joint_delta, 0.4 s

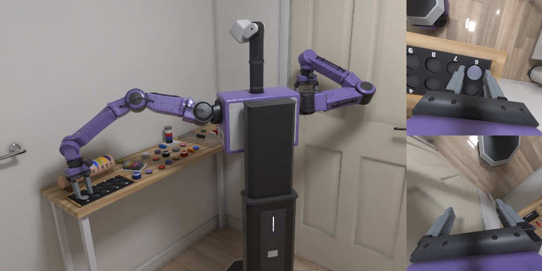R joints 78 95 135 129 -5 -151 101, 321 -367 279, 0 0 -100, 0 100 0, 94. L joints 151 67 -87 58 38 -75 -41, 7 787 37, -19 -14 -97, -60 80 0, 44. Torso joints 755. Base. Camera -1455 510 756, 93 -16 -33, -19 -98 -5

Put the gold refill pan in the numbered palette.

R500499501500501499502500 L497304528769493611457505 B500500500
